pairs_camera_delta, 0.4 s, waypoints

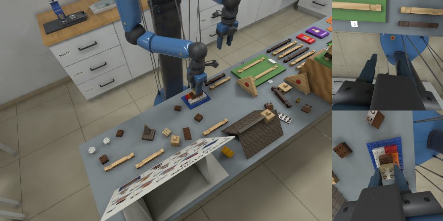R 151 -107 903, 10 59 80, -46 -69 57, 30. L 315 -358 971, 11 59 80, -92 37 -15, 50. Base. Camera 750, -11 -59 -80

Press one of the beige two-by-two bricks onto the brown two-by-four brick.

R: position x=+1 y=+10 z=+13 grip=-30 | L: position x=+0 y=+1 z=+0 | base forward=+0 left=+0 turn_left=+0.0
